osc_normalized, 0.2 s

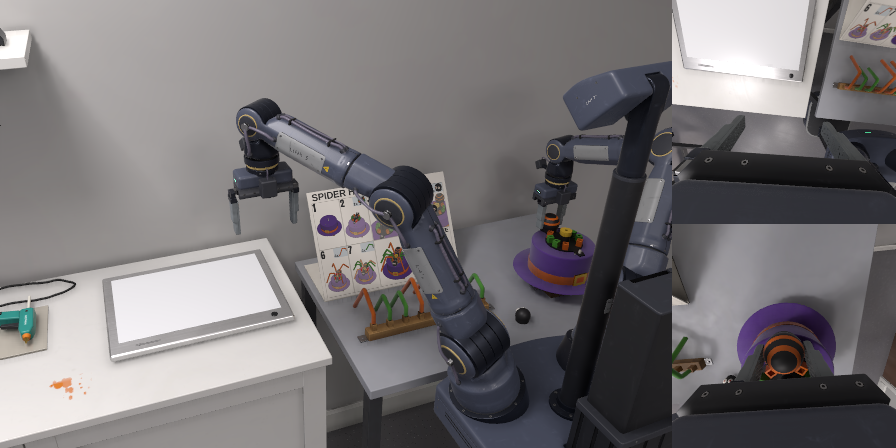R 490 -338 164, 0 0 -100, -2 -100 0, 54. L 381 520 403, 0 0 -100, 0 -100 0, 110. Base. Camera -728 816 1048, 80 -33 -50, -38 -93 0

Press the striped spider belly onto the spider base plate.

[0.000, 0.000, 0.000, -0.003, 0.002, 0.006, -0.20, -0.002, 0.000, 0.001, 0.000, 0.000, 0.000, -1.00, 0.000, 0.000, 0.000]
